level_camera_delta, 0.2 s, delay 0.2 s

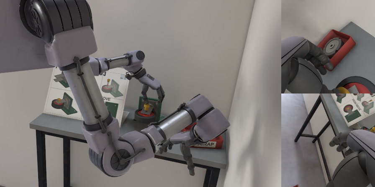R 176 592 858, -1 100 1, -59 -1 80, 96, tips 15 -25 117, 27 117 117, 5 118 118, -17 119 114, -42 113 96. L 110 587 1334, 12 99 1, -96 12 24, 37, tips 15 -22 124, 23 -74 125, 5 -74 126, -13 -75 122, -34 -74 110. Base. Camera 744, 3 38 92, 100 -9 0

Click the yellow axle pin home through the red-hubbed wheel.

R499500499t500500500i500500500m500500500r500499500l500501499 L498519497500500500506t500506501i500500500m500500500r500501500l501501500 B500500500
